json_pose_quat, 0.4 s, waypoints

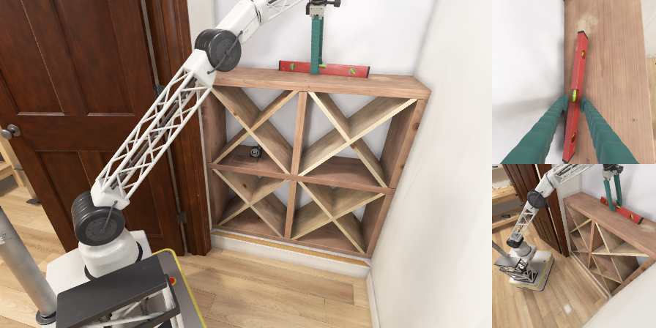R 246 -1115 1197, 28 -38 -88, -53 71 -47, 44. Camera -794 -103 1447, 74 -43 -51, -50 -87 0
{"arm": {"position": [0.246, -1.115, 1.197], "rotation": [0.076, -0.305, 0.921, -0.231], "gripper": 0.044}}

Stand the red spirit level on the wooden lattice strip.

{"arm": {"position": [0.246, -1.115, 1.198], "rotation": [0.078, -0.305, 0.920, -0.234], "gripper": 0.004}}
